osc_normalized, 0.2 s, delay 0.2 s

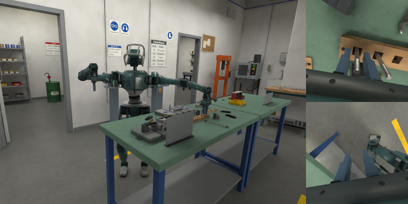R 318 -362 223, 0 0 -100, -97 -24 0, 26. L 426 666 48, 0 0 -100, 61 -79 0, 28. Base. Camera 1966 80 502, -97 6 -23, 6 100 3

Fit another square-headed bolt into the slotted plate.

[0.000, 0.000, 0.000, 0.000, 0.000, 0.000, 0.52, 0.003, -0.004, -0.005, 0.000, 0.000, 0.000, 1.00, 0.000, 0.000, 0.000]
